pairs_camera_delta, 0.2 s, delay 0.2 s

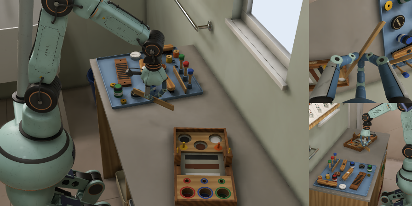R -3 -26 1761, 0 71 71, 54 -60 59, 3, tips 0 -12 146, 6 5 144, -6 5 144. Base. Camera 1189, 0 -79 -61

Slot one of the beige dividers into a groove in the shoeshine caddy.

position x=+56 y=+49 z=-74 rotation rx=+1.0 ry=-7.8 rz=-8.3 grip=-3 thumb thumb_x=+0 thumb_y=+11 thumb_z=-6 index index_x=-8 index_y=-6 index_z=-6 middle middle_x=+9 middle_y=-7 middle_z=-6
